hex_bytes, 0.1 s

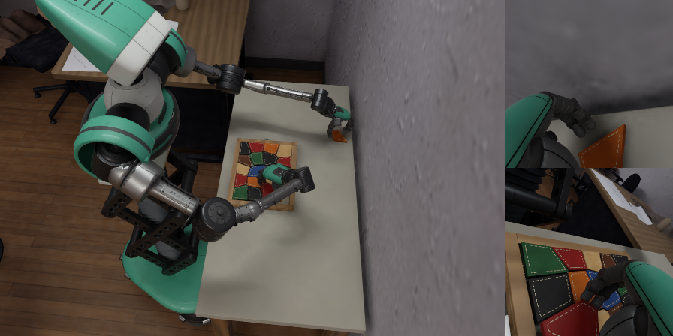R 58 1153 794, -10 99 13, -67 -16 73, 48, tips 15 14 124, 24 77 125, 7 77 125, -10 42 58, -22 42 52. L 341 1164 1069, 1 100 -1, -92 0 -40, 56, tips 15 -11 124, 24 -82 126, 7 -83 125, -10 -40 66, -22 -39 60. Base. Camera 1196, 0 79 61, 100 0 0

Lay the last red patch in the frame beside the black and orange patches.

8007FB81B7F67F57FDA9280080080080080080080080080080080080080080080080080080080080080068B800800800800800800800800800800800800800800800800800800
